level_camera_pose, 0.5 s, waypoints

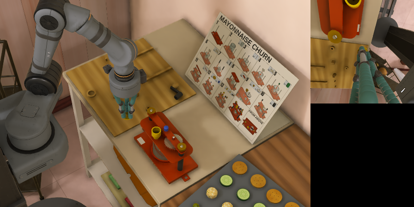R -93 1306 1034, 0 100 0, -7 0 -100, 12. Base. Camera 2265, 0 77 64, 100 0 0
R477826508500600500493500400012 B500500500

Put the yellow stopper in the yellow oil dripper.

R498814492500600500495500400006
